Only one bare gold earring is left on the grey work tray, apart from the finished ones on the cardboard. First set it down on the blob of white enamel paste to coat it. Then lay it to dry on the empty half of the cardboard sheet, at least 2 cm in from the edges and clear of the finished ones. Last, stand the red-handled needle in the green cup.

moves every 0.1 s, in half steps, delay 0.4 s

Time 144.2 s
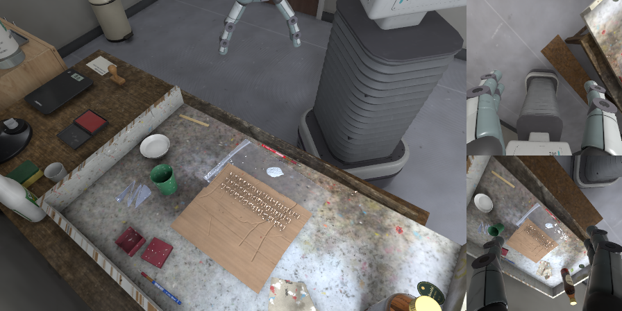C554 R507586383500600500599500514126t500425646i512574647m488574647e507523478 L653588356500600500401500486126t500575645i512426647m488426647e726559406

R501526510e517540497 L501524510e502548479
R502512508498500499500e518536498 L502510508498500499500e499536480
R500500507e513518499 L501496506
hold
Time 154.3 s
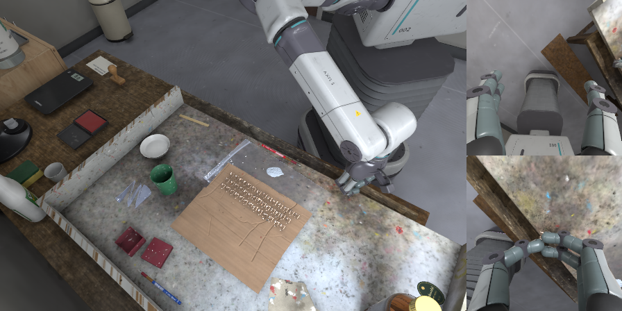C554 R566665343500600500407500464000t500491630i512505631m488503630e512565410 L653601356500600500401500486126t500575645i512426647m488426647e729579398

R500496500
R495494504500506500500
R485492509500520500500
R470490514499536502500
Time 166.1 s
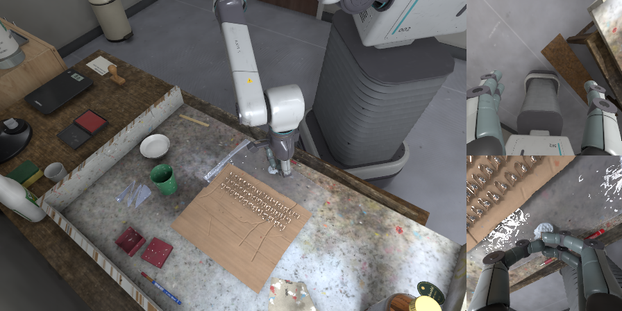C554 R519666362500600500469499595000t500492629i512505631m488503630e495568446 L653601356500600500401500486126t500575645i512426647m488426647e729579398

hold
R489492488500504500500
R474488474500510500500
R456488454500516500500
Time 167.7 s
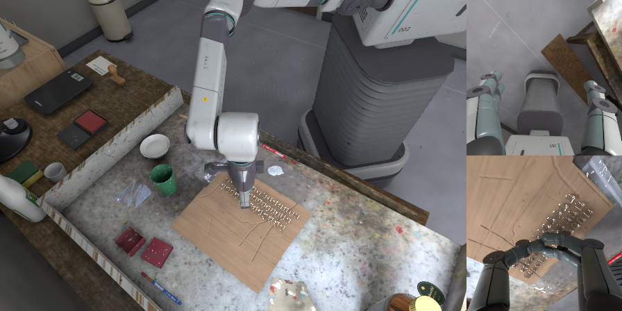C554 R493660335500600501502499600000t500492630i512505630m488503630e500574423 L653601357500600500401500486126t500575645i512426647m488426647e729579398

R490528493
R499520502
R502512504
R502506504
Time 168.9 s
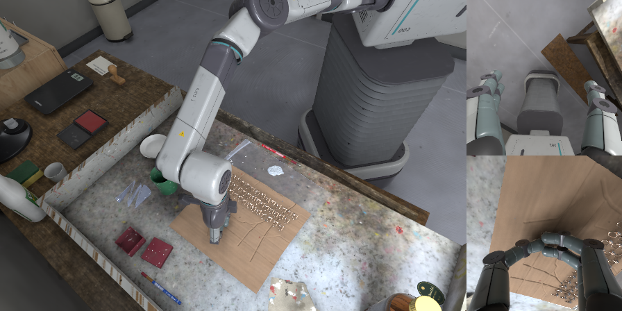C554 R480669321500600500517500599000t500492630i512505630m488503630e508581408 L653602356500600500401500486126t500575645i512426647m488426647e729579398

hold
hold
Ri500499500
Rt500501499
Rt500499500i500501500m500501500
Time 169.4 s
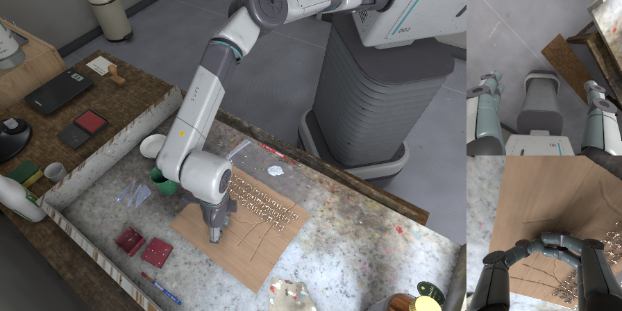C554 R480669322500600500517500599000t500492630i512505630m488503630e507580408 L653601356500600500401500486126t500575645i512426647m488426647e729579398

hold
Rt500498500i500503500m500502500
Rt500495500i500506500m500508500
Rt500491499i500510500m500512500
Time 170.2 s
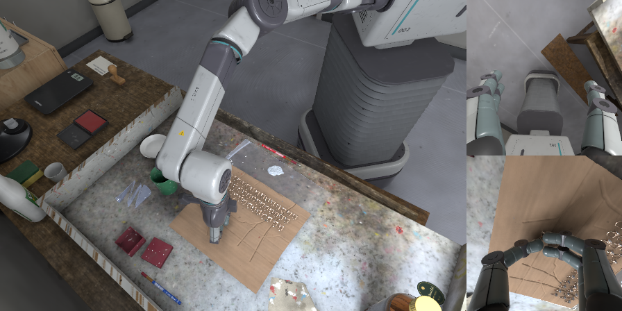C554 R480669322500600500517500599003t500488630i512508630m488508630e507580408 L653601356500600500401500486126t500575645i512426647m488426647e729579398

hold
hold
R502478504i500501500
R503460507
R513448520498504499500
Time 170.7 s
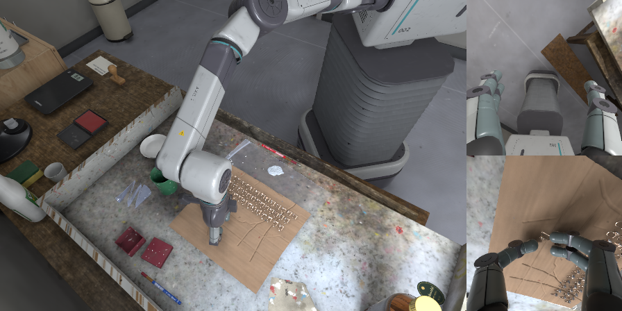C554 R480669322500600500517500599016t500483630i512516631m488516630e507580408 L653601356500600500401500486126t500575645i512426647m488426647e729579398

R522448539500508500500
R533464562500514500500e467480562
R542482575500518500500e459498576
R542494575500516500500e462512573
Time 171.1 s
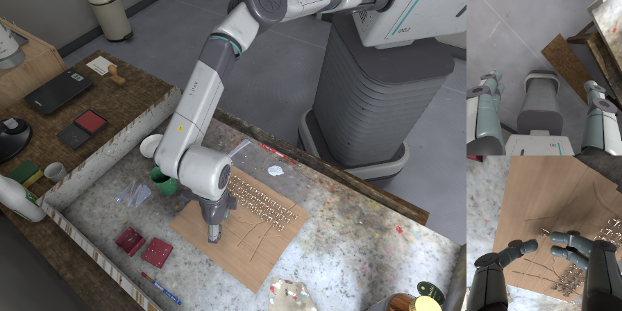C554 R481663323500600500518500598017t500482630i512517631m488516630e506577411 L653602356500600501401500486126t500575645i512426647m488426647e729579398

R537498567502514501500
R534494561503514499500e479514551
R538496566503514499500e491484542
R542494571500514500500e503448543
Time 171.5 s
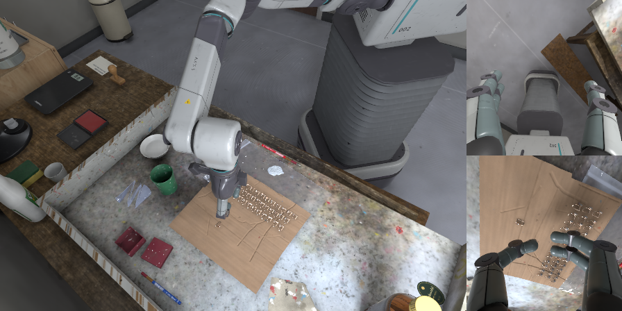C554 R487659334500600499527501596017t500483630i512517631m488516630e500575424 L653601357500600500401500486126t500575645i512426647m488426647e729579398

R542492578500516500500e509434544
R547494588500520500500
R549496592503520499500
R553498595503522499500
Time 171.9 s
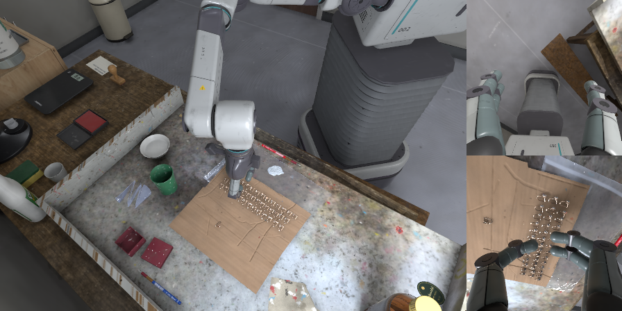C554 R495659346500600500536500593017t500483630i512517631m488516630e494576437 L653602356500600501401500486126t500575645i512426647m488426647e729579398

R552498592501522498500
R549504582501518498500
R543512574501516498500
R527524546500512500500
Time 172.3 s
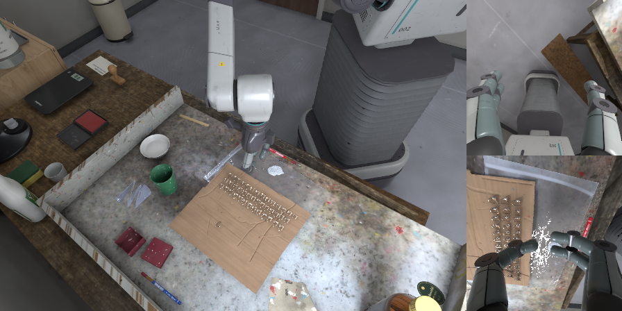C554 R506659367499600500551500586017t500483630i512517631m488516630e499558451 L653601357500600501401500486126t500575645i512426647m488426647e729579398

R512530522500508500500
R504522508
hold
hold
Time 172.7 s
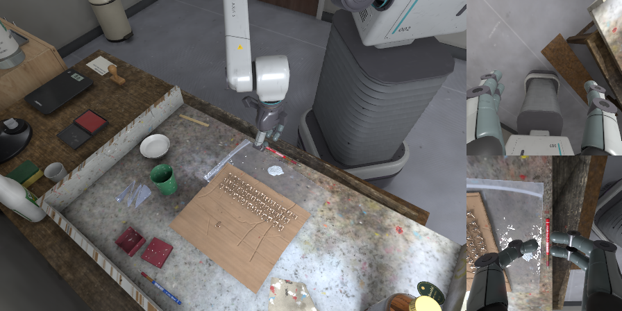C554 R514662381499600500561501579017t500483630i512517631m488516630e503550459 L653601357500600500401500486126t500575645i512426647m488426647e729579398

hold
hold
hold
R500498500
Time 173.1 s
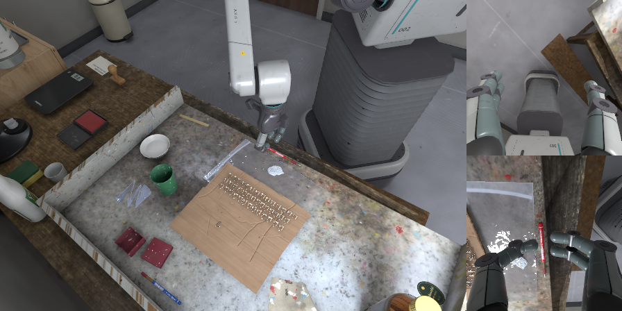C554 R515665381500600500562500578017t500483630i512517631m488516630e502551458 L653602356500600501401500486126t500575645i512426647m488426647e729579398

hold
R502496501
hold
hold
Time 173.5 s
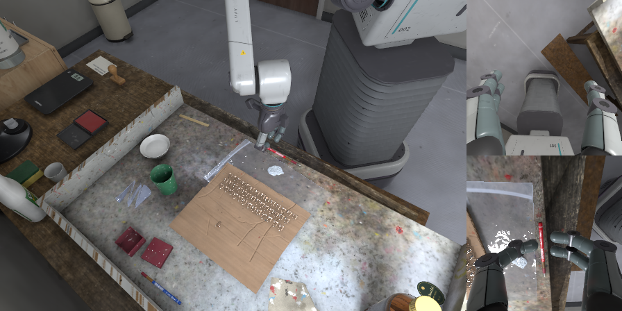C554 R515665381500600500562500579017t500483630i512517631m488516630e502551458 L653601356500600500401500486126t500575645i512426647m488426647e729579398

R500510500
R499522494
R501524496
R500518500
R501508503
hold
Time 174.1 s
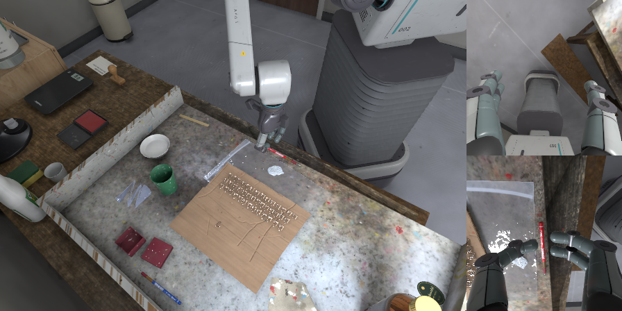C554 R515666381500600500562500579017t500483630i512517631m488516630e502551457 L653601356500600500401500486126t500575645i512426647m488426647e729579398

hold
hold
Rt500503500i500497500m500498501
Rt500505500i500495500m500495501
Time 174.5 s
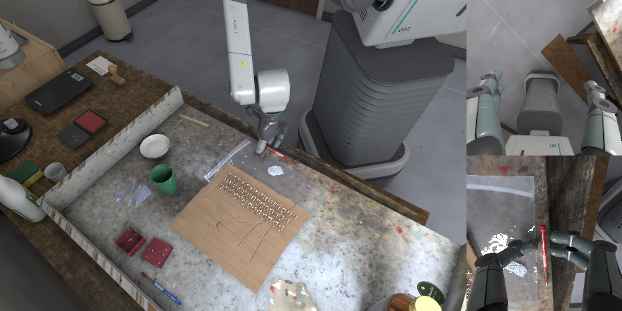C554 R514671380500600500562500579017t500483630i512517631m488516630e501554454 L653601356500600500401500486126t500575645i512426647m488426647e729579398

Rt500505500i500495500m500495500
Rt500504500i500495500m500494500
Rt500503500i500495500m500494500
Rt500503500i500495500m500495500
Rt500504500i500495500m500494500
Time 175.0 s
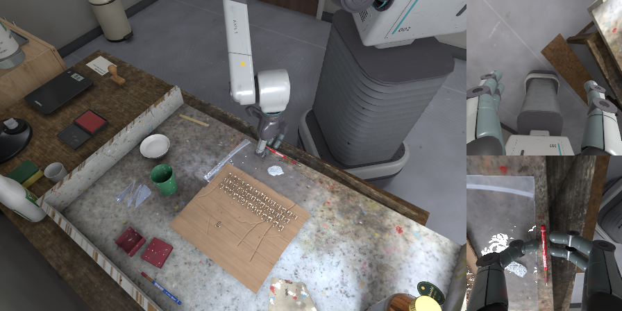C554 R514671380500600500562500579011t500486630i512514631m488514631e501554454 L653602356500600500401500486126t500575645i512426647m488426647e729579398

Rt500499499i500500499m500499499
Rt500501498i500499499m500498498
Rt500502497i500498498m500497497
Rt500503498
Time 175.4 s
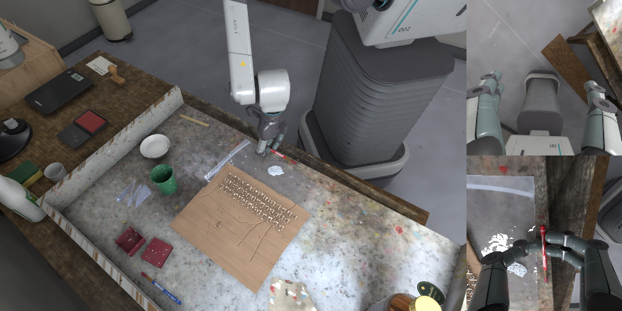C554 R514670380500600500562500579001t500489630i512508631m488508631e501554454 L653601356500600500401500486126t500575645i512426647m488426647e729579398

Rt500504498i500497499
Rm500497499
hold
hold
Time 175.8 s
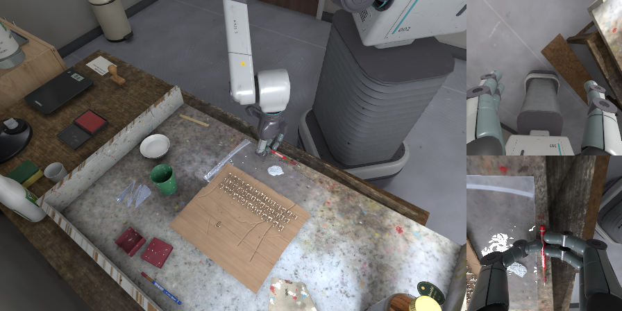C554 R514670380500600500562500579001t500489629i512508630m488507630e501554454 L653602356500600500401500486126t500575645i512426647m488426647e729579398

R501492503
R501484503
R502478501
R502474501
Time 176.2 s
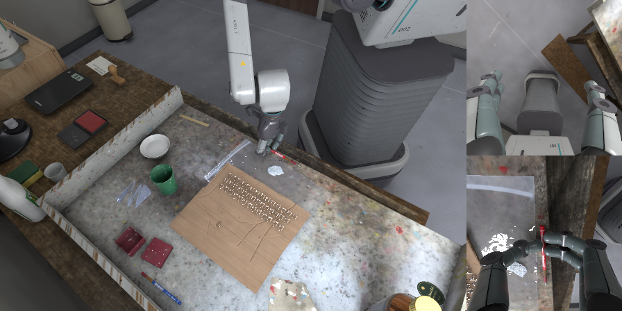C554 R514670380500600500562500579001t500489629i512507630m488507631e501554454 L653601356500600500401500486126t500575645i512426647m488426647e729579398

R501468503
R501466503
R502476501
hold
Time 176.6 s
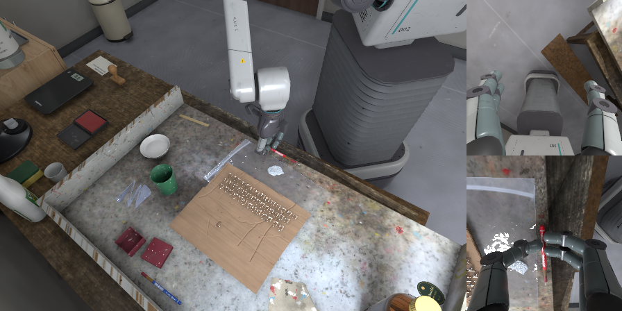C554 R514668380500600500562500579001t500489629i512507631m488507631e501553455 L653601356500600500401500486126t500575645i512426647m488426647e729579398

hold
hold
R491482499501496506500
R480466494504494512500
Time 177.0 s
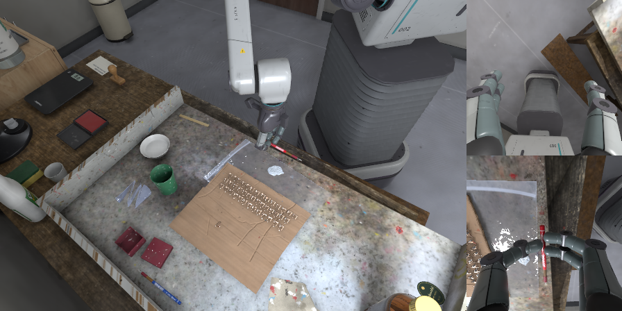C554 R515663380500600500562500579001t500489629i512507631m488507631e502551457 L653601356500600500401500486126t500575645i512426647m488426647e729579398

R466446490507492519500
R457432486510490525500
R450422481511486531500
R445418478512484532500
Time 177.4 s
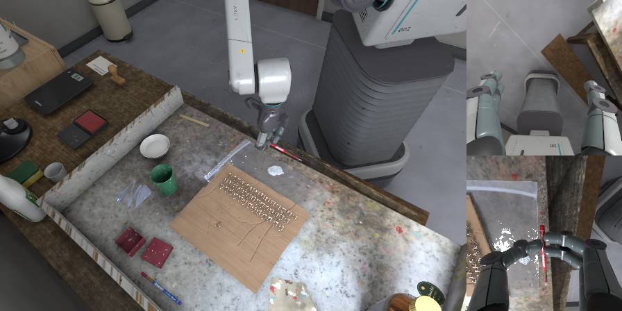C554 R514662380498600500561501579001t500489629i512507631m488507631e503550457 L653602356500600501401500486126t500575645i512426647m488426647e729579398

R441422478511484534500e523476469
R439430479511486534500e509494472
R438440478511486534500i500497497e506498468
R438448478511486534500e503504466
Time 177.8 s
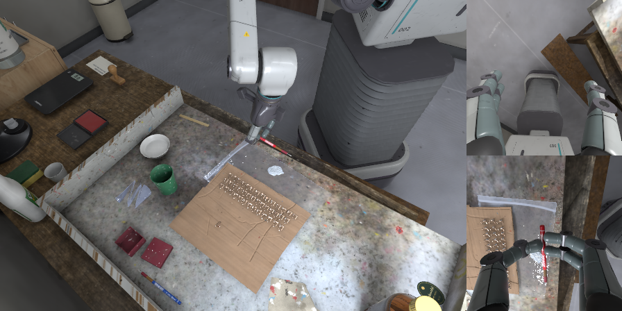C554 R503648376479597506553506585001t500489629i512507631m488507631e509542454 L653601356500600500401500486126t500575645i512426647m488426647e729579398

R438454478513484535500e500506464
R437460480511484534500e505502460
R435466479511486534500e515492455
R435472479511486534500e507502457
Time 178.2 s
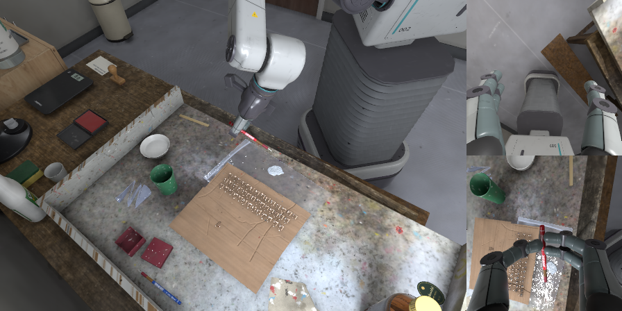C554 R491636372459590510543510590001t500489629i512507630m488507631e510541451 L653602356500600500401500486126t500575645i512426647m488426647e729579398

R434476476513484535500e498516460
R433478478511484534500e501512462
R434478480511484534500
R434476480510486535500
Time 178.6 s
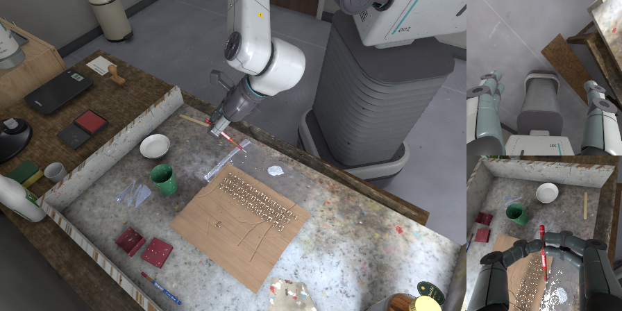C554 R477627367437577512531511594001t500489629i512507630m488507631e512540445 L653601356500600500401500486126t500575645i512426647m488426647e729579398

R432480479510484535500
R427486476510484533500
R424494474509486530500
R424500477508488527500
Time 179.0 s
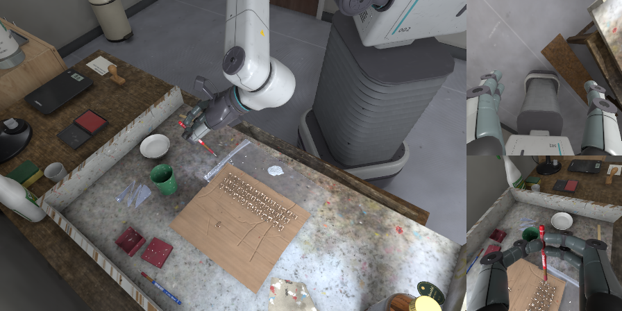C554 R460622361418556510517507598001t500489629i512507630m488507631e513541436 L653601356500600500401500486126t500575645i512426647m488426647e729579398

R436506482507490522500
R454506486505492515500
R477502495
hold
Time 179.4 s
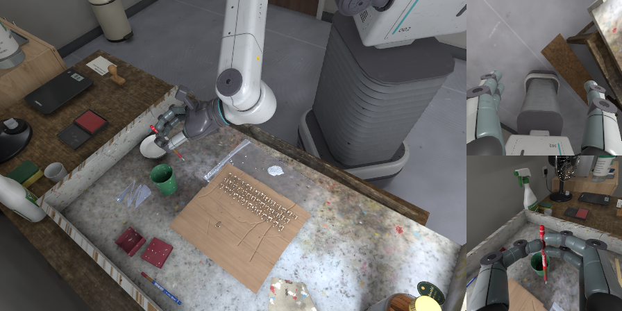C554 R447620356408538505507503600001t500489629i512507630m488507631e515543430 L653601356500600500401500486126t500575645i512426647m488426647e729579398

hold
hold
hold
R502514501
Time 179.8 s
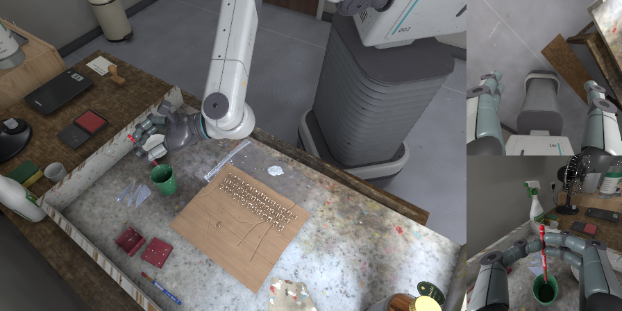C554 R436622352404527501501500600001t500489629i512507630m488507631e514547424 L653602356500600500401500486126t500575645i512426647m488426647e729579398

R501534498
R500550500
R496558502
R498558503
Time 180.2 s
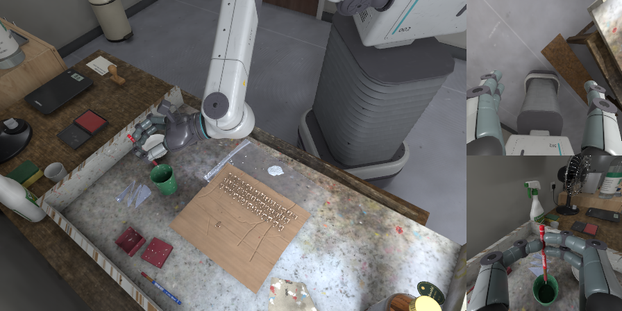C554 R436622352404527501501500600001t500489629i512507630m488507631e514547424 L653601356500600500401500486126t500575645i512426647m488426647e729579398

R497552505
R499538504
R501526503t500503498i500497499
R502516501
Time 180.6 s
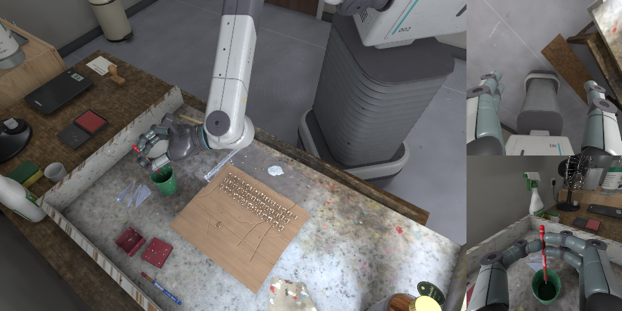C554 R436632352404527501501500600001t500489629i512507630m488507631e512553420 L653602356500600500401500486126t500575645i512426647m488426647e729579398

R501512503
R502506504
hold
hold
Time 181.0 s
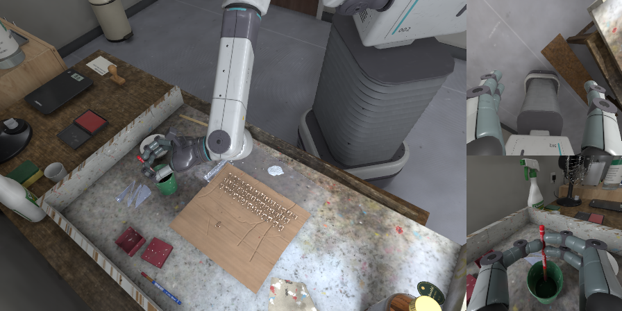C554 R435641352404527501501500600001t500489629i512507630m488507631e511558416 L653601356500600500401500486126t500575645i512426647m488426647e729579398

hold
hold
Rt500503499i500498499
Rt500501500i500499500m500499500
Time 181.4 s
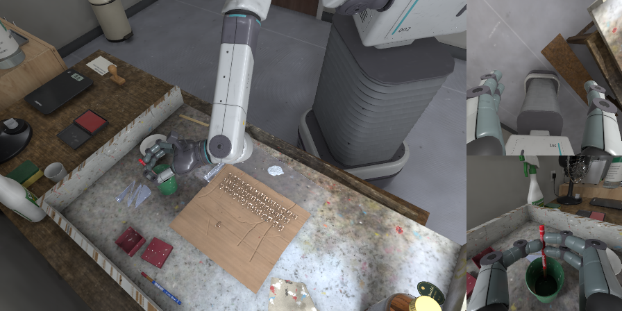C554 R435644352404527501501500600001t500489629i512507630m488507631e511560416 L653601356500600500401500486126t500575645i512426647m488426647e729579398

Rt500499500i500501500m500501500
Rt500498500i500502500m500502500
Rt500497500i500503500m500503500
Rt500493500i500508501m500509500
Rt500492500i500510501m500511500
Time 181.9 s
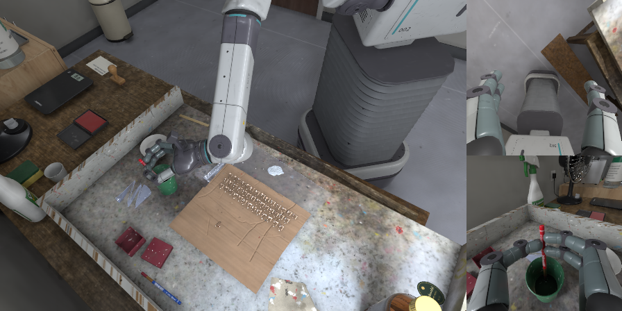C554 R435644352404527501501500600001t500489630i512507630m488507631e511560416 L653601356500600500401500486126t500575645i512426647m488426647e729579398

hold
Rt500497500i500505500
hold
hold
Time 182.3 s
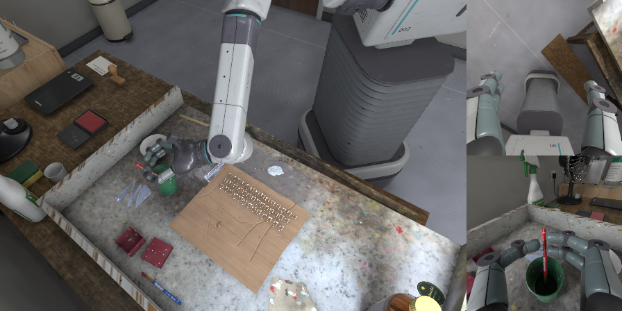C554 R435644352404527501501500600011t500484630i512512630m488512631e511560416 L653601356500600500401500486126t500575645i512426647m488426647e729579398

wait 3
R521490502t500495500i500505500m500505500
R539482502t500490500i500511500m500510500
R559466501t500487501i500514501m500513501
R568452502i500510501
